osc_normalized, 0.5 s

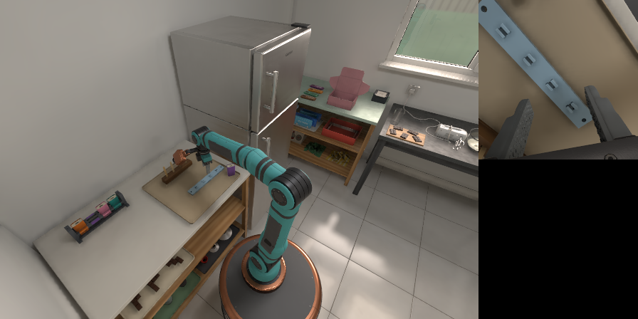R 549 41 936, 0 0 -100, -98 19 0, 57. Base. Camera -299 444 1835, 59 -45 -67, -60 -80 0

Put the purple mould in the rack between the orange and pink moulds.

[-0.106, -0.671, 0.003, 0.004, -0.011, -0.124, -0.03, 0.000, 0.000, 0.000]
